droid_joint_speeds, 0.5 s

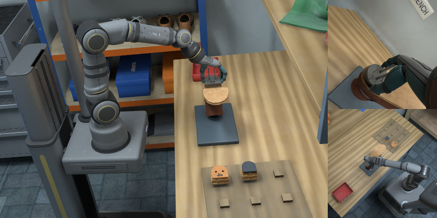R joints -26 -3 1 117 -25 35 40, 446 167 169, 0 0 -100, 100 7 0, 52, tips 13 7 105, 18 72 105, 3 72 105. Torso joints 485. Base. Camera 444 -1151 1002, -12 80 -58, 99 7 -10

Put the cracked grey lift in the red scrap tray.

[-0.01, -0.08, -0.01, -0.32, 0.17, 0.37, -0.23, 0.53, 0.000, 0.000, 0.000, 0.000, 0.000, 0.000, 0.000, 0.000, 0.000, 0.000, 0.000, 0.000, 0.000]
